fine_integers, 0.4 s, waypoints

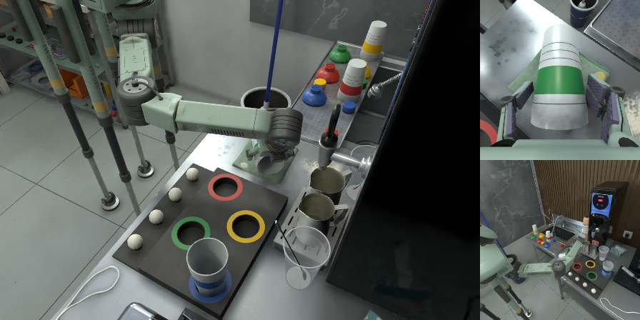R 742 -73 838, -35 37 -86, 73 69 -1, 92. Base. Camera 1066 -709 1578, -37 57 -73, 84 55 0
74237,-7251,83757,-10484,-24220,-2780,9194,0,0,0

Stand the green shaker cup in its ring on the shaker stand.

74189,-7160,83756,-10496,-24224,-2787,4775,26,-10,1
